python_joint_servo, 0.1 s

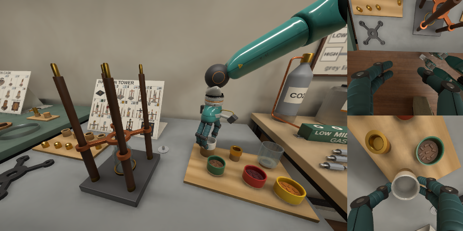R joints 66 87 -86 109 -95 59 127, 373 -406 812, -1 -1 -100, -2 100 -1, 48, tips 0 -33 145, 12 32 147, -12 32 147. L joints 106 47 -78 85 -76 92 -84, 499 99 1062, 1 1 -100, -81 -59 -1, 51, tips 0 35 146, 12 -34 147, -12 -33 147. Torso joints 483. Base. Head -41 23. Camera 178 -60 1074, 70 -60 -39, -65 -76 0
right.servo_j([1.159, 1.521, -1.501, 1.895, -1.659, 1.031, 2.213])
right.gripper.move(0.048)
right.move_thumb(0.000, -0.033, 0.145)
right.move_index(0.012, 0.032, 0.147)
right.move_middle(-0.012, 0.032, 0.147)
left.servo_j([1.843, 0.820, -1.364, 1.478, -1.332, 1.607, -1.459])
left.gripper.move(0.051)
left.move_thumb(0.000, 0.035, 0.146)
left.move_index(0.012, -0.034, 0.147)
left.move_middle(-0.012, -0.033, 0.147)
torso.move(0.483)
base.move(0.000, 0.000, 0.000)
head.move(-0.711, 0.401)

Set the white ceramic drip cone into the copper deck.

right.servo_j([1.219, 1.569, -1.489, 1.936, -1.610, 1.086, 2.203])
right.gripper.move(0.033)
right.move_thumb(0.000, -0.023, 0.143)
right.move_index(0.012, 0.024, 0.145)
right.move_middle(-0.012, 0.024, 0.145)
left.servo_j([1.843, 0.821, -1.363, 1.479, -1.332, 1.606, -1.459])
left.gripper.move(0.052)
left.move_index(0.012, -0.033, 0.147)
left.move_middle(-0.012, -0.034, 0.147)
